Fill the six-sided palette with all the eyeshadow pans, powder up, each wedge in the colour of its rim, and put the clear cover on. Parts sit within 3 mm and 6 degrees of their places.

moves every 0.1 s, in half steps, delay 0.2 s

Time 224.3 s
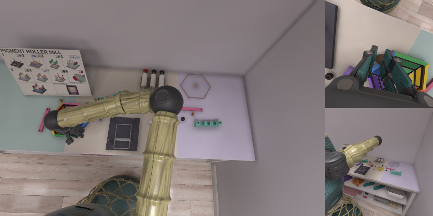C568 R393730305500600498400500507018e505635309

R425498566503534500500e431512504
R432502559501530501500e435514503
R440504553501528501500e439514501
R449514542501524501500e446516500
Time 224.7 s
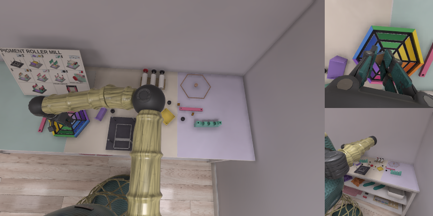C568 R377729320500600499405501532018e490637310

R460524534503520500500e456522501
R477530523503516500500
R491534508501514501500
R499530501501510501500
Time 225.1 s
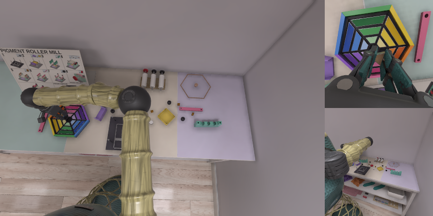C568 R366732328500600499412501548018e480641310

R500520500500508500500
R500510500
hold
hold
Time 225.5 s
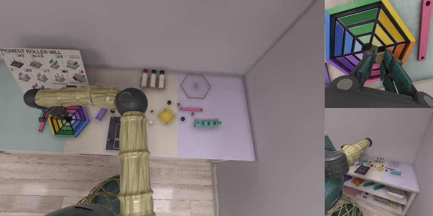C568 R366738329500600499416500554018e479644309

hold
hold
R500512497
R501522496e497516500
R500522497e500518503
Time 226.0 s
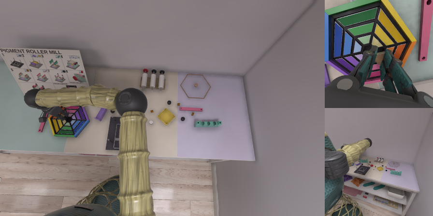C568 R366739329500600499416500554018e479644309

R500516500501500501510e500512500
R500508500501498501506e500504500
R500502500500500500500e497502500
hold
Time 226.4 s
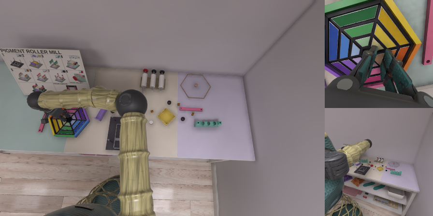C568 R366742328499600500416500554028e479646309

R500500500500500500500
hold
hold
hold
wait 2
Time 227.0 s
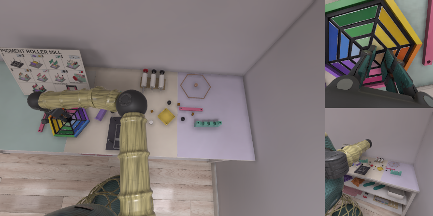C568 R366743328500600499416500554024e479647309

hold
R504474499
R516448499500502500514e523468503
R544436499500504500500
R574440497500506500500e575458502
R593446498500506500500e596460498
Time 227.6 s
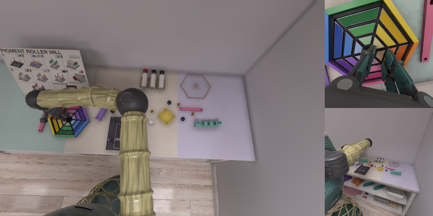C568 R368736328500600500416500555038e484641310

R602458495499506499500e600464493
R603470493499506499500e602474489
R605472495499506499500e600472485
R608480495499504499500e599476481
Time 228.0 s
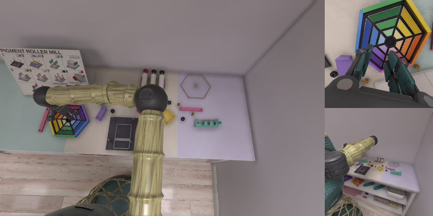C568 R388725327499600500419500558038e505633309

R608482495499504499500e602476475
R606484496499506499500e603482471
R608486495499506499500e599482466
R608486495499506499500e598482462
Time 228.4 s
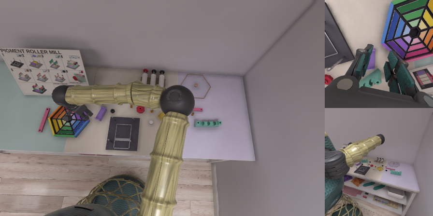C568 R411721326499600500421499561038e527628303

R608488495499506499500e596486458
R606488496499506499500e598490454
R606490496499506499500e592492451
R606490496500506500500e588490447
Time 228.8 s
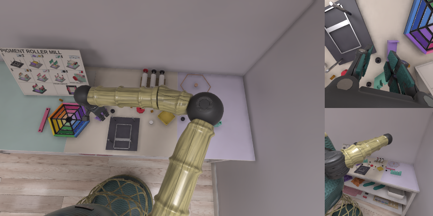C568 R434718325500600500424500564038e548625294

R605492495500506500500e587492442
R608492495499506499500e584496440
R606496493499504499500e581498437
R608504495499506499500e578502434
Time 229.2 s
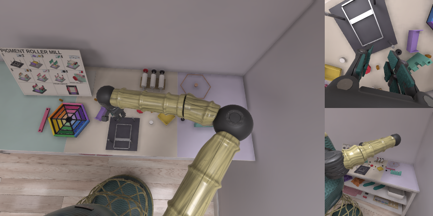C568 R457716324499600500427499568038e568624282

R605512495499506499500e571510435
R596522495500506500500e561514439
R586536496e551518446
R571548497501504499500e537524461
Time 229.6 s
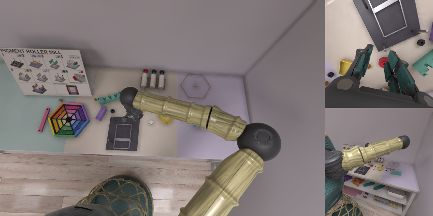C568 R480717323499600499429500571038e584625267

R552556499500504497500e524528476
R533558499499504499500e514528489
R516556499500504500500e504528499
R506548497e499522504
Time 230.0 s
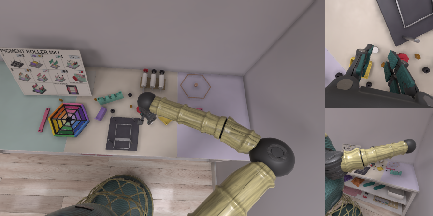C568 R494728322500600499432500573038e590631261

R501538499501502499500e497520506
R499528501
R497520500500502500500
R500508500
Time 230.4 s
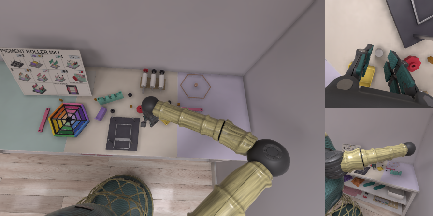C568 R496738322500600500433500574038e589636262

R500502500
hold
hold
hold
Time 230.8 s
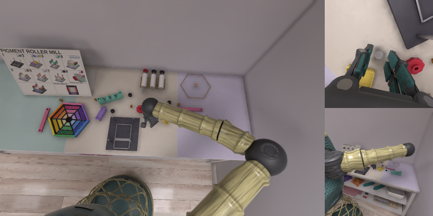C568 R496740322500600500434500575038e589636262

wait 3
R499510501
R499520501
R499522501
R500518500
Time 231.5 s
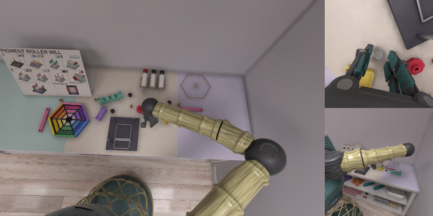C568 R496742322500600500434500575038e589637263

R499514499
R499508499
R499504501
hold
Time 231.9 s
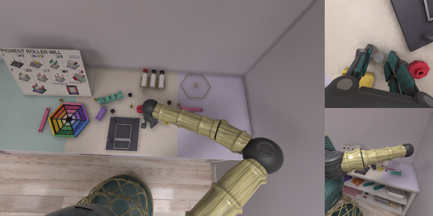C568 R496745322500600500433500575038e588638264

R499500499500500500478
hold
R500498500
hold
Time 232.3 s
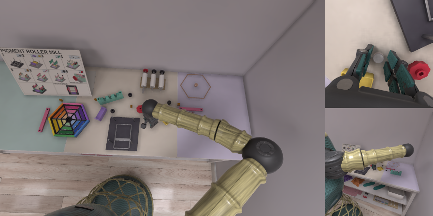C568 R496745322500600500433500575023e588638264

hold
hold
R499500499500500500490
Re501504499
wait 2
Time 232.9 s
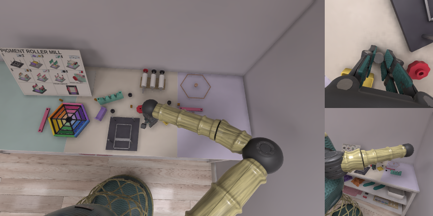C568 R496745322500600500433500575022e588638264

hold
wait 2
R499474501
R496444501e506476492
R486418500e504462493
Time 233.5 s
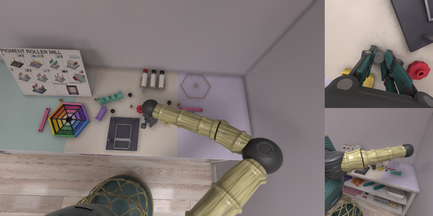C568 R496745322500600500434500575022e589637263

R473408498e492456503
R452408503e480454517
R434422501e469464531
R415434502e452466548
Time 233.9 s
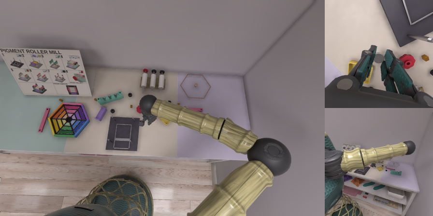C568 R492727322500600500433500575022e588629264

R405456501e440474556
R398472502e432484562
R394484501e423490565
R394494501e418496565
